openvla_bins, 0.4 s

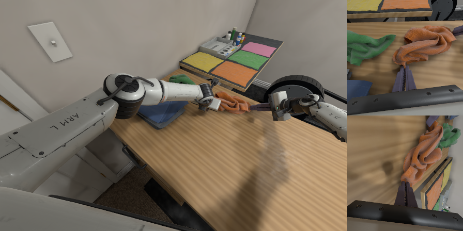R 448 -44 726, -25 -1 97, -26 -96 -8, 3. L 185 -41 732, 27 17 95, 88 36 -32, 5. Base. Head 11 49. Camera 1341, 0 -66 -75

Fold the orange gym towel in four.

127 128 130 128 128 128 12 128 128 128 128 128 128 0 128 128 128 128 128
